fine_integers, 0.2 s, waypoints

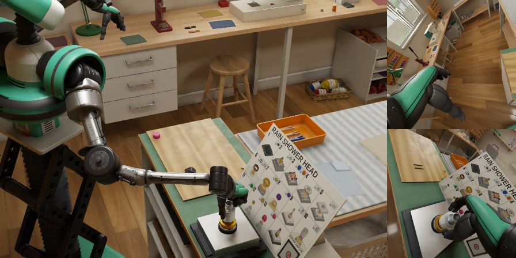R 123 -708 133, -1 0 -100, 99 12 -1, 49, tips 15 15 124, 24 78 125, 7 79 125, -10 40 66, -21 39 60. L 453 88 404, 0 0 -100, -100 0 0, 96, tips 15 12 123, 21 -106 124, 4 -106 125, -13 -107 122, -28 -104 102. Base. Camera -844 -1313 1189, 66 50 -56, 61 -80 0
12282,-70798,13330,-20755,-23485,79,4908,1457,1467,12445,2420,7832,12508,669,7918,12534,-975,4015,6608,-2148,3924,5959,45290,8822,40449,-22207,22218,32,9600,1510,1199,12309,2107,-10569,12422,401,-10623,12529,-1251,-10687,12156,-2812,-10440,10220,0,0,0

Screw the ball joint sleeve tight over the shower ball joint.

12216,-70866,13393,-15314,-27381,-32,4205,1457,1967,12445,2420,7332,12508,669,7418,12534,-975,4016,6622,-2167,3922,5901,45320,8825,40437,-22209,22221,42,9600,1510,1199,12309,2107,-10569,12422,401,-10623,12529,-1251,-10687,12156,-2812,-10440,10220,1,6,3
